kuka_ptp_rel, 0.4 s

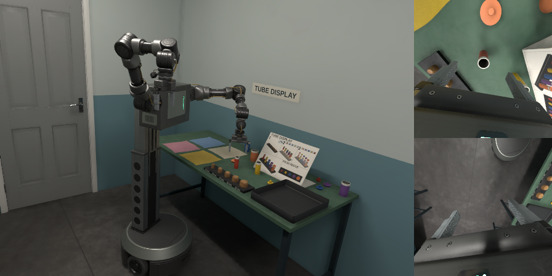R joints -5 146 8 96 -79 55 109, 385 -503 1372, 0 0 -100, 0 100 0, 110. L joints 98 38 -123 106 -61 -2 88, 489 297 938, 0 0 -100, 93 38 0, 110. Torso joints 826. Base. Camera 1148 -1592 1636, -42 86 -30, 89 46 7

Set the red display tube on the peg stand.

R: PTP_REL {A1 0.06, A2 -0.05, A3 -0.06, A4 0.02, A5 -0.01, A6 -0.03, A7 -0.05}
L: PTP_REL {A1 -5.78, A2 -1.04, A3 -0.55, A4 -4.43, A5 3.32, A6 -2.93, A7 -2.96}
L: GRIP(61.8)
